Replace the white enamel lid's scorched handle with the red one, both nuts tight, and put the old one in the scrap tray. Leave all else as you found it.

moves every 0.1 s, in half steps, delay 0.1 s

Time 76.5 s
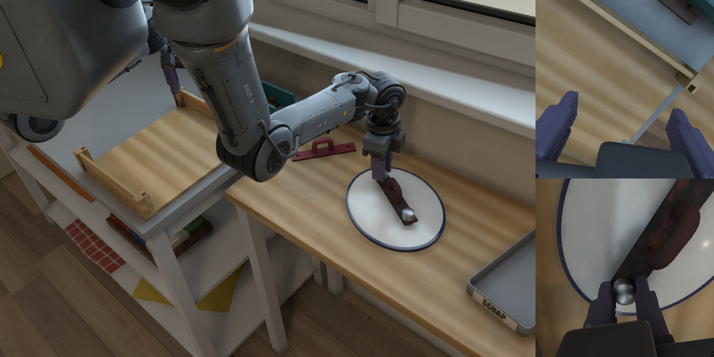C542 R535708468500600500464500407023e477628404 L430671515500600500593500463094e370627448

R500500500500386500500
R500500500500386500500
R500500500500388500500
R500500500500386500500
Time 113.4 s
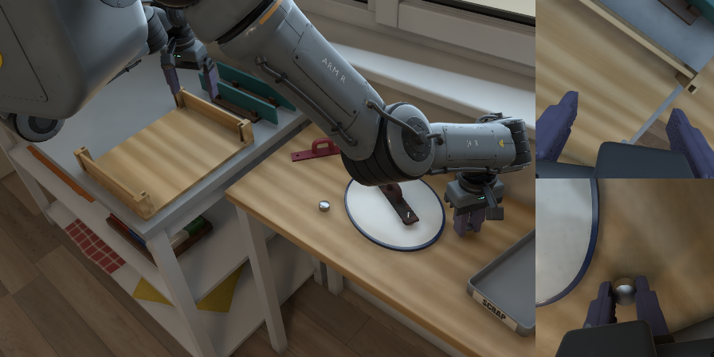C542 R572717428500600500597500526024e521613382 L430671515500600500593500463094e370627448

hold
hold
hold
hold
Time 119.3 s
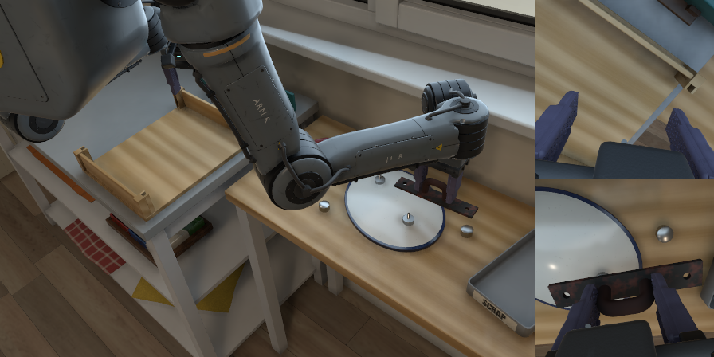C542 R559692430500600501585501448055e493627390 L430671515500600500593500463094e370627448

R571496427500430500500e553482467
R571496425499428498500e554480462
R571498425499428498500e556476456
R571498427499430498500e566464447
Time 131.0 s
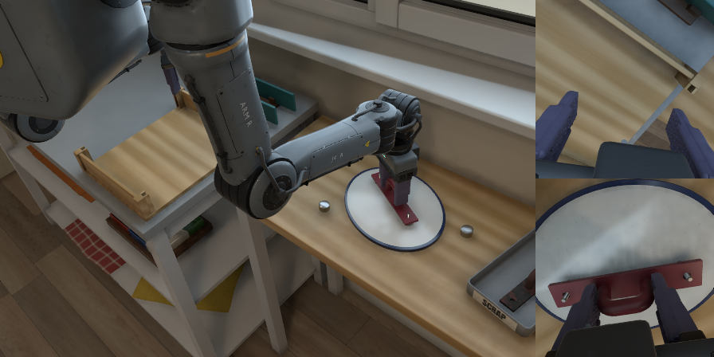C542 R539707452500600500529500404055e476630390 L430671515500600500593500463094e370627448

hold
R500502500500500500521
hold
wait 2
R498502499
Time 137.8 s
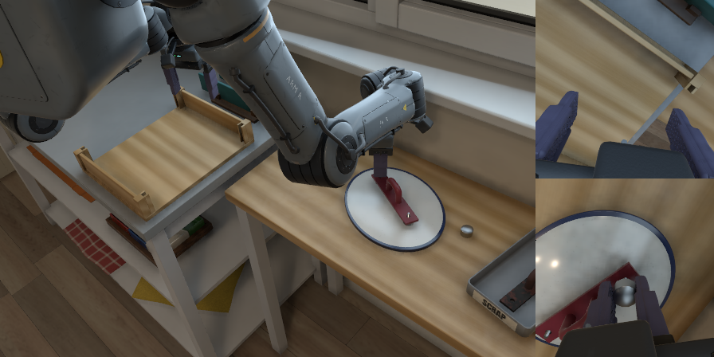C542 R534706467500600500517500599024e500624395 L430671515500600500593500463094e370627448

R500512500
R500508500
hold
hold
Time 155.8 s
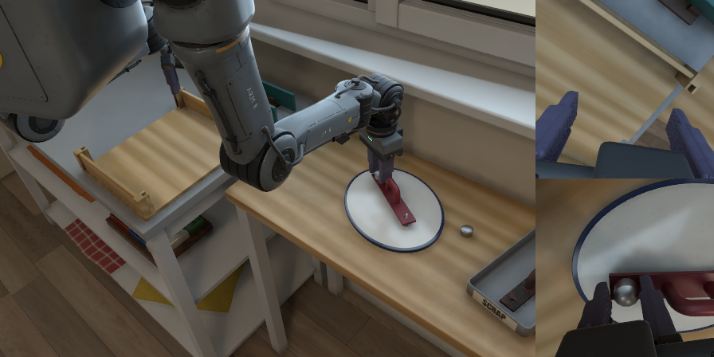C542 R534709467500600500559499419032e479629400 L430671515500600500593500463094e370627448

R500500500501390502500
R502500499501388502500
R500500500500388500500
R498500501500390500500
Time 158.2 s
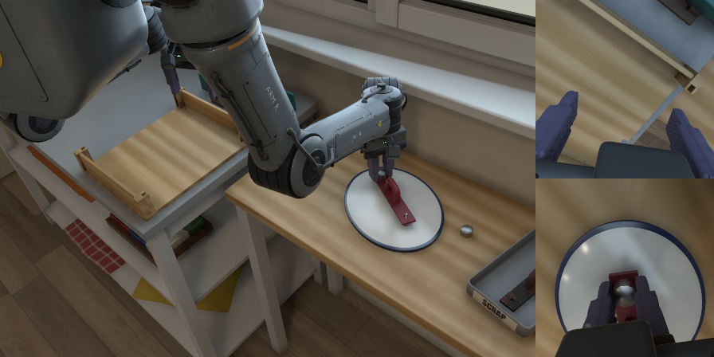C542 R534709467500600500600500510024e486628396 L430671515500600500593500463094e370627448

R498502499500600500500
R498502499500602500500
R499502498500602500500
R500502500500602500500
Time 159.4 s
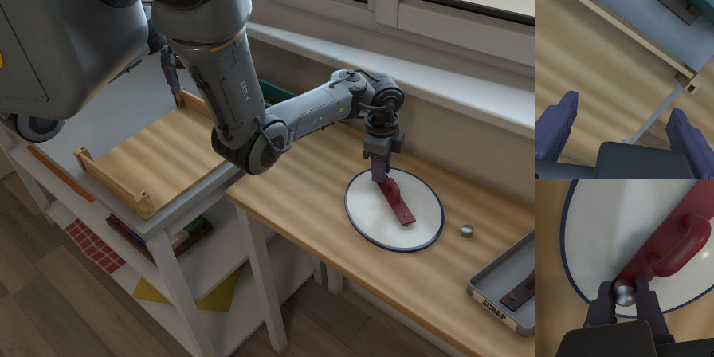C542 R534709467500600500438500422024e473626414 L430671515500600500593500463094e370627448

R498504499500560500500
hold
hold
R499504498500502500512
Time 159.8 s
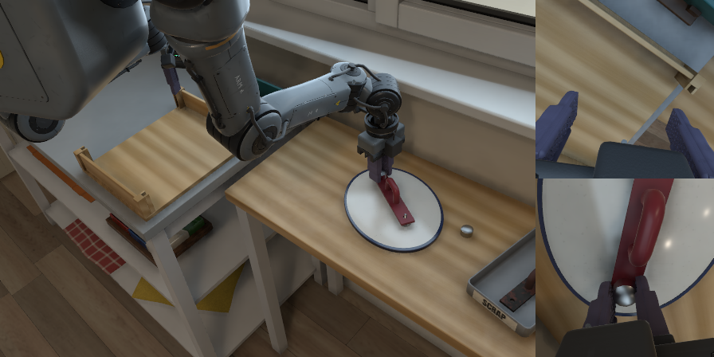C542 R534709468500600500420500440024e471625417 L430671515500600500593500463094e370627448

hold
hold
hold
hold
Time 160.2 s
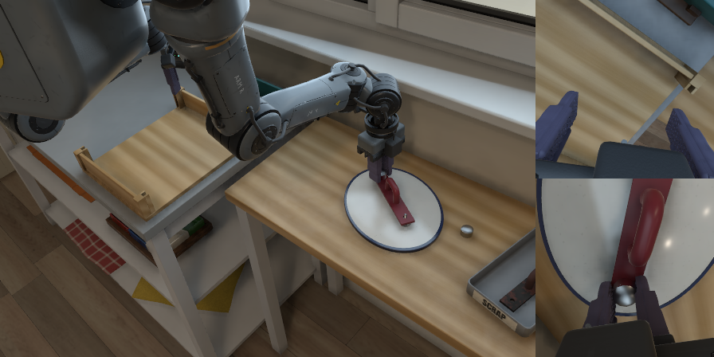C542 R534709467500600500419500441034e471625417 L430671515500600500593500463094e370627448

hold
R500496500
R502472499
R503448497499498498504
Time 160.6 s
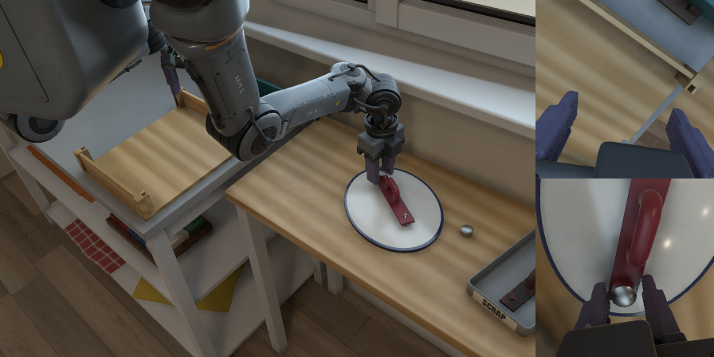C542 R534707467500600500419500441036e472625416 L430671515500600500593500463094e370627448

R509434494500492500500
R515432486500480500500
R532452466500456500500
R548478448499434502500
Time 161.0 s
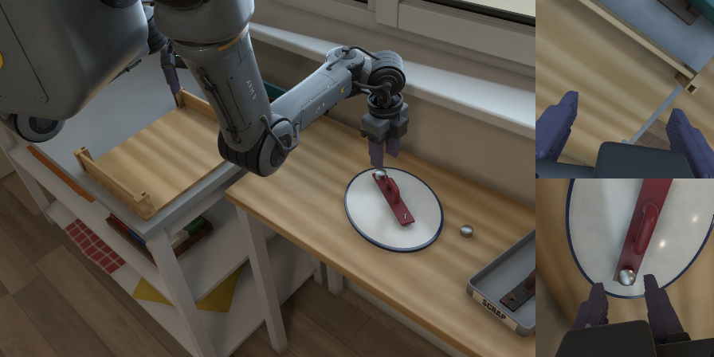C542 R538694463501600500431501427040e478628406 L430671515500600500593500463094e370627448

R558492439499424502500
R560496440500424500500
R558498440500424500500
R558500439500424500500
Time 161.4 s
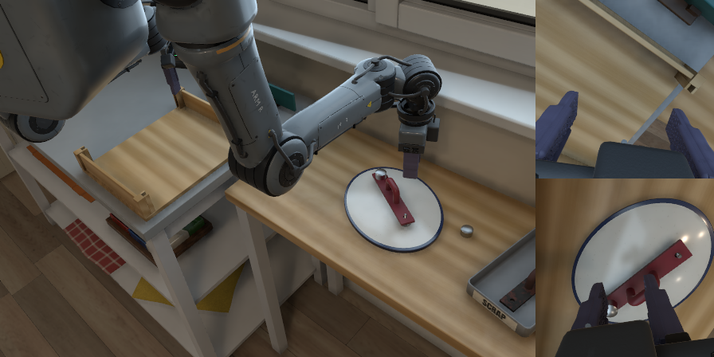C542 R551693450500600500483500401040e481629398 L430671515500600500593500463094e370627448

R558500440500424500500
R558502440500424500500
R558502439500424500500
R556506441500426500500
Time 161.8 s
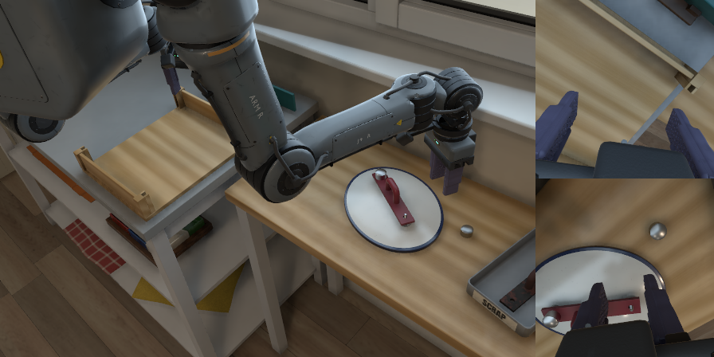C542 R564693436500600500542500409040e484628396 L430671515500600500593500463094e370627448

R547524452500440500500
R532544466502456499500
R516554481501474498500
R505550495499492498500
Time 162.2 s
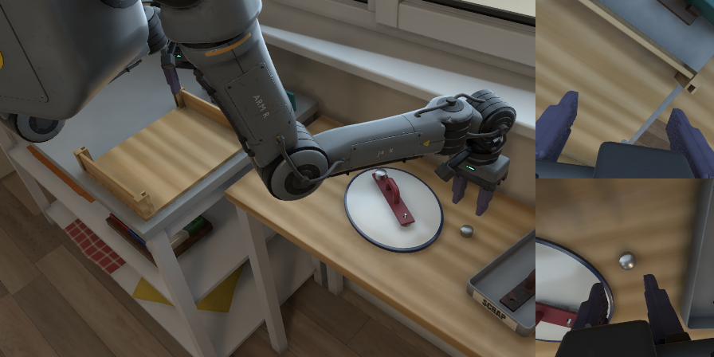C542 R572701428500600500571500429040e489628396 L430671515500600500593500463094e370627448

R502530499
hold
hold
hold
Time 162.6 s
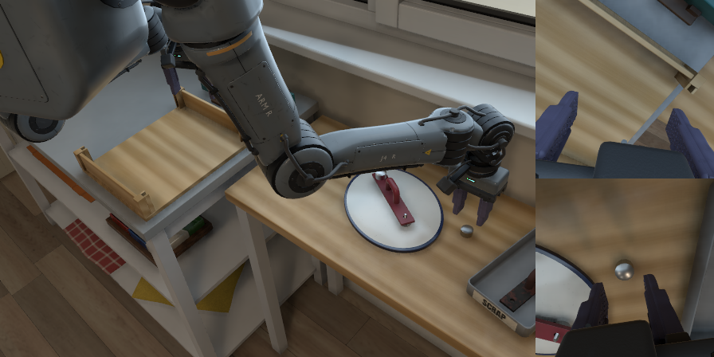C542 R572705428500600500571500430040e490627396 L430671515500600500593500463094e370627448

R498500501
hold
R500516500
R502544501
R502558501
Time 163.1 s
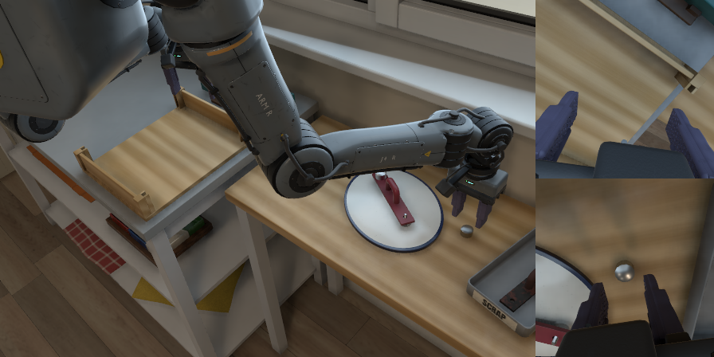C542 R572710428500600500571500429040e492627397 L430671515500600500593500463094e370627448

R500554500
R498538501
hold
R500502500
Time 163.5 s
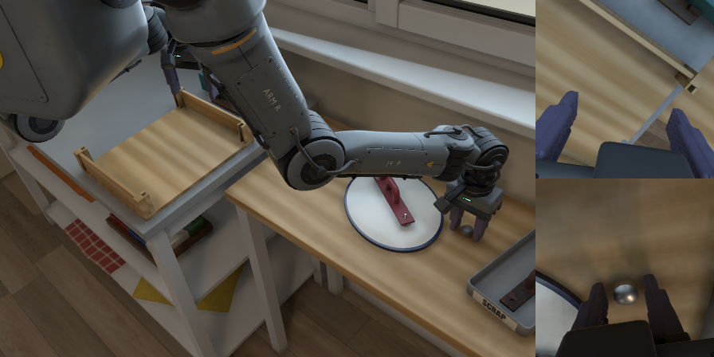C542 R572718429500600500571500429040e495626399 L430671515500600500593500463094e370627448

R500500500500500500460
hold
hold
hold
hold
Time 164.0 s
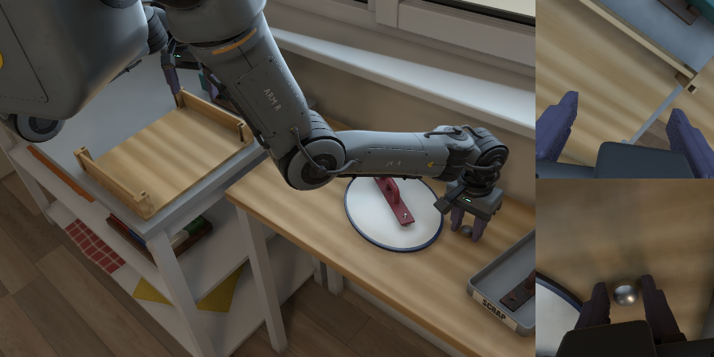C542 R572718429500600500571500429024e495626399 L430671515500600500593500463094e370627448

hold
hold
hold
R500472500
R500442500
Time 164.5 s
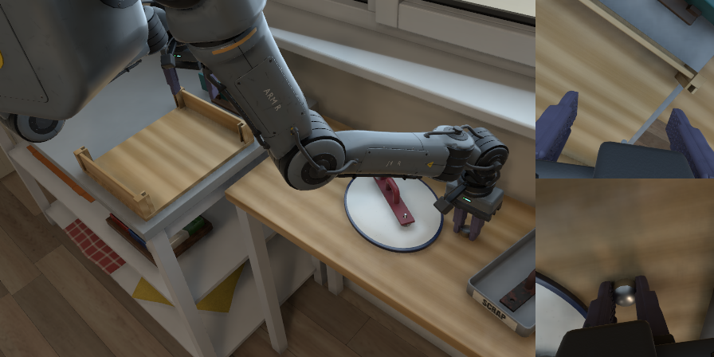C542 R572715429500600500571500429024e494626398 L430671515500600500593500463094e370627448

R500428500
R498422501501496502500
R492424500501480502500
R484434502500460500500
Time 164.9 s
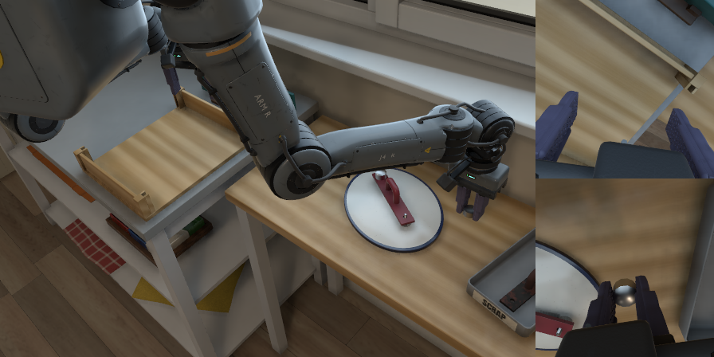C542 R571699429500600501576500434024e488628395 L430671515500600500593500463094e370627448

R474460505498442501500
R469480508498426501500
R469492507501420502500
R467496507501422502500
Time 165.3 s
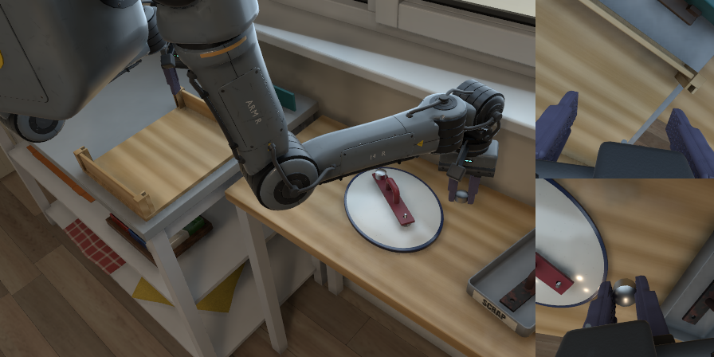C542 R565693430500600500598500482024e483629392 L430671515500600500593500463094e370627448

R467500507500422500500
R467500507500420500500
R467500507501420502500
R469500508501422502500
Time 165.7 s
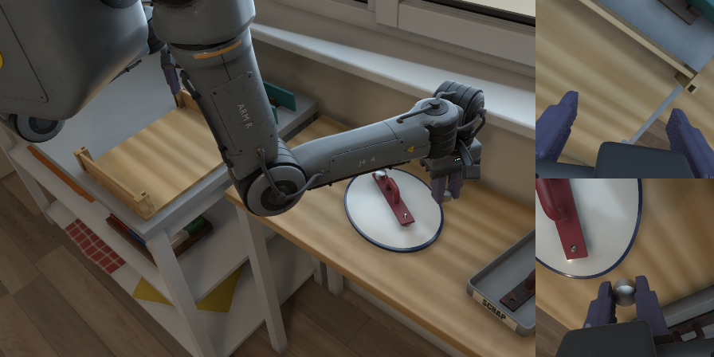C542 R557692432500600500591500542024e479629391 L430671515500600500593500463094e370627448

R469500508500422500500
R467500507500422500500
R467502507500422500500
R467500509501422502500
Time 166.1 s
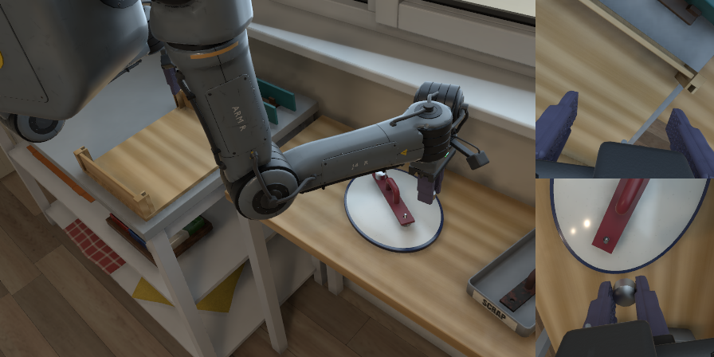C542 R550693433501600500550500587024e477630389 L430671515500600500593500463094e370627448

R469500507501422502500
R469500508500422500500
R471500506500426500500
R474500505501436502500
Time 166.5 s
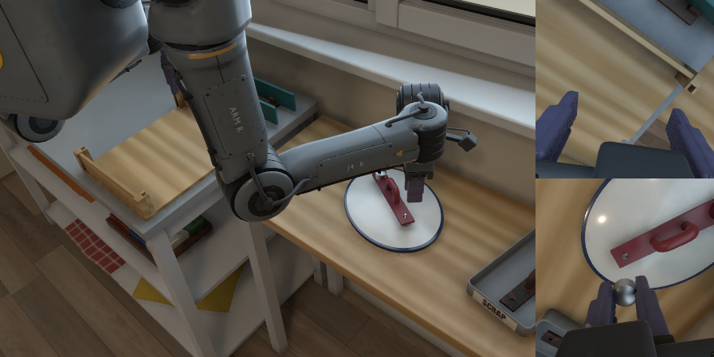C542 R543692435501600500491500600024e475630389 L430671515500600500593500463094e370627448

R485500504501464502500
hold
hold
hold
R502524501
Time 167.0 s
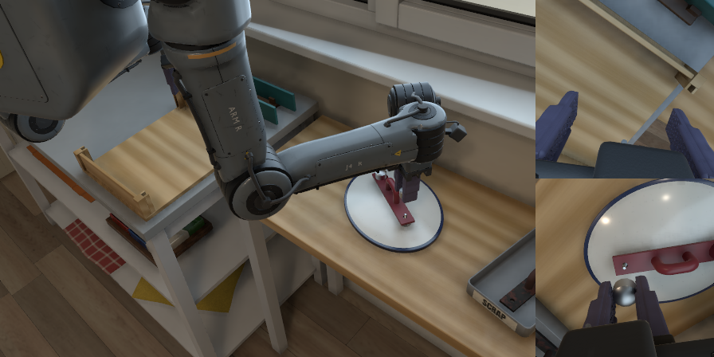C542 R541692435500600500476500597024e475630390 L430671515500600500593500463094e370627448

R504548501
R505554495
R503550497
R500538500
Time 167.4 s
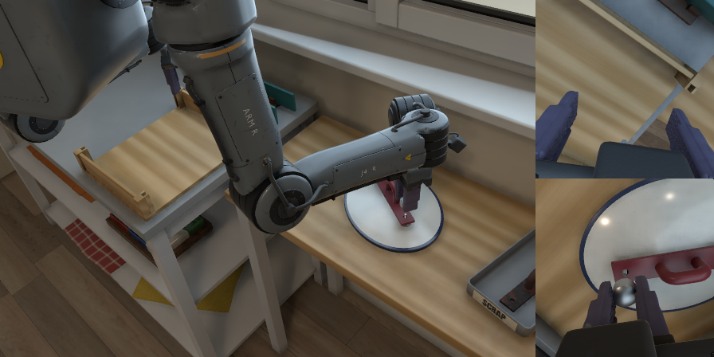C542 R542702435500600499476500597024e485628379 L430671515500600500593500463094e370627448

R500522500e508496485
R500516500e502498491
R500514500
R501508498
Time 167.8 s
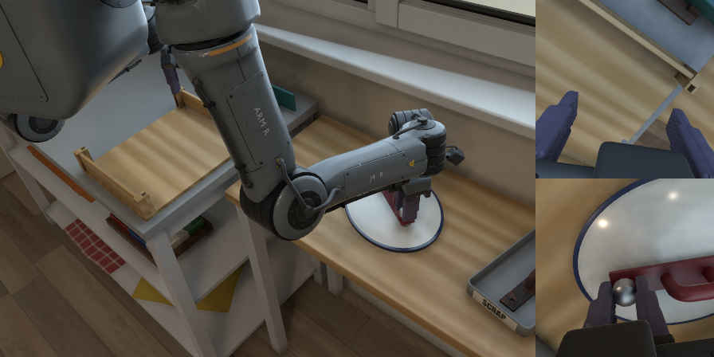C542 R542708435500600500476500597024e487628377 L430671515500600500593500463094e370627448

hold
hold
R502500499500548500500
R502500499500598500500
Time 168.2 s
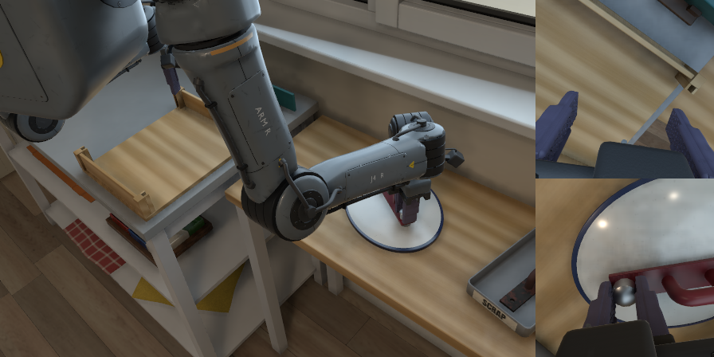C542 R542708435500600500491500600024e485628377 L430671515500600500593500463094e370627448

R499500502500614500500
R499500502500614500500
R499500502500616500500
R498500501500616500500
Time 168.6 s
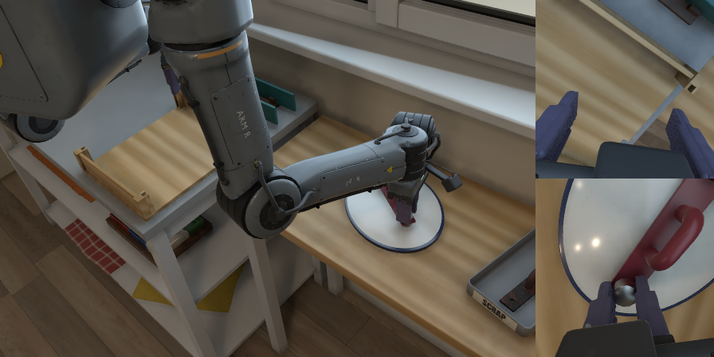C542 R542708435500600500571500570024e475630382 L430671515500600500593500463094e370627448

R498500501500616500500
R498500501500616500500
R501500502500614500500
R501500502500614500500
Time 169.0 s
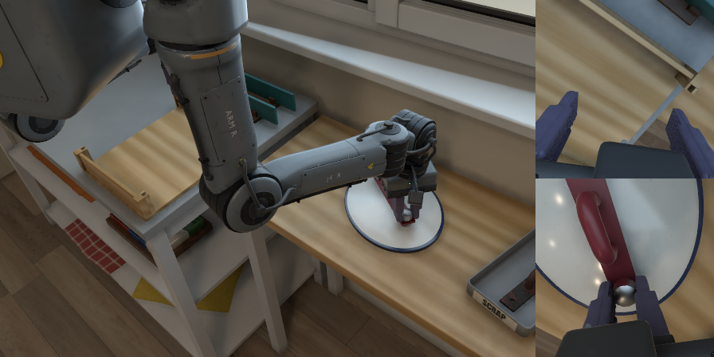C542 R542708435500600500599500489024e470630386 L430671515500600500593500463094e370627448

R501500502500616500500e484500533
R499500502500616500500
R499500502500616500500
R501500502500614500500
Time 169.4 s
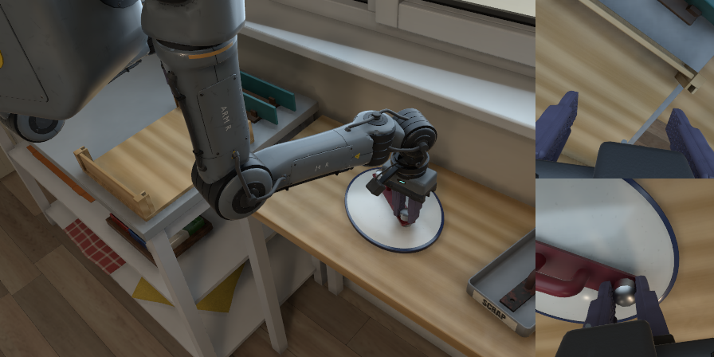C542 R542708435500600500554500416024e467630393 L430671515500600500593500463094e370627448

R501500502500616500500
R501500502500616500500
R501500502500614500500
R501500502500614500500
